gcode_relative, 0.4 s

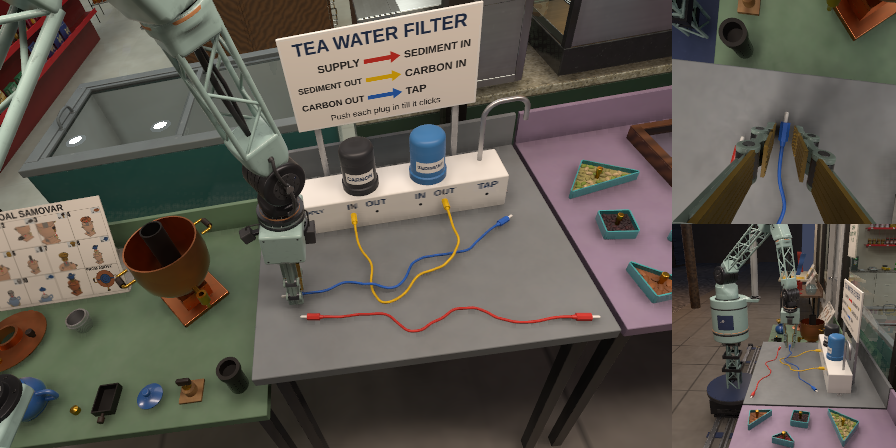R 407 508 27, -11 0 -99, 1 100 -1, 28. Camera 597 -95 832, -8 70 -71, 99 -5 -15

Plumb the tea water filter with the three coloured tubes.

G91 G1 X0.1 Y0.0 Z0.0 A0.2 B-0.4 C0.1 S0.0
